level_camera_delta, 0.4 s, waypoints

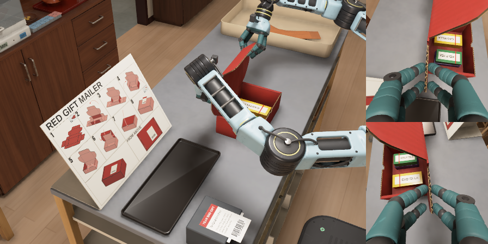R 238 740 1278, -34 79 -50, -81 2 58, 3, tips 19 -5 132, 19 14 131, -19 15 131, -19 -9 131. L 91 741 1013, 23 79 56, 93 -1 -37, 1, tips 19 8 131, 19 -9 131, -19 -9 132, -19 8 131. Base. Camera 1764, -1 64 77, 100 1 0

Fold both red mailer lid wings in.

R532505460503601512497t500528480i500459470m500457469r500539468 L552504495509400508499t500471480i500539470m500540467r500461470 B500500500
